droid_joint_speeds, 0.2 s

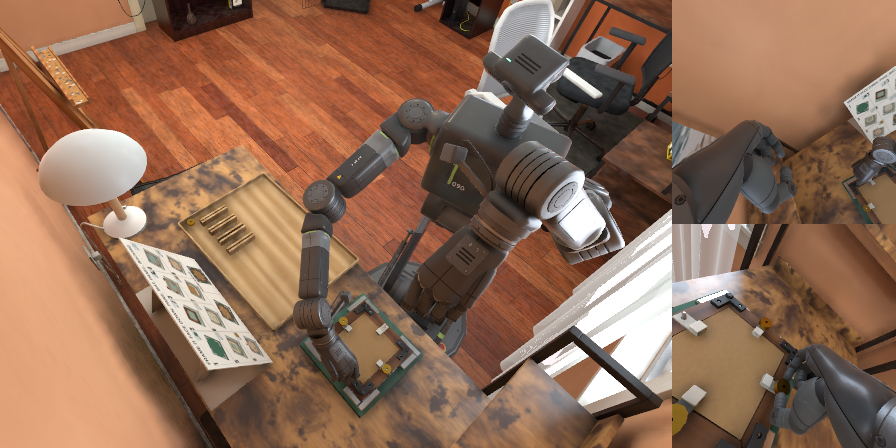R joints 63 20 -70 56 93 -59 -57, 562 -63 54, 0 0 -100, 18 98 0, 11, tips 18 28 107, 18 65 108, 7 44 74, -10 40 66, -22 39 59. L joints 121 -1 -56 33 65 -98 18, 581 34 621, 0 0 -100, -97 25 0, 6, tips 17 -32 106, 18 -62 108, 6 -43 74, -10 -41 66, -22 -39 59. Torso joints 320. Base. Camera 893 35 1145, -53 -27 -81, -56 82 8

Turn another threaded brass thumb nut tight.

[0.01, -0.07, 0.05, -0.18, 0.11, -0.16, -0.34, 0.88, -0.005, -0.015, -0.004, 0.002, 0.003, -0.004, 0.000, 0.000, 0.000, 0.000, 0.000, 0.000, 0.000, 0.000, 0.000, 0.00, 0.00, 0.00, 0.00, 0.00, 0.00, 0.00, 0.94, 0.000, 0.000, 0.000, 0.000, 0.000, 0.000, 0.000, 0.000, 0.000, 0.000, 0.000, 0.000, 0.000, 0.000, 0.000, 0.000, 0.000, 0.000, 0.00]
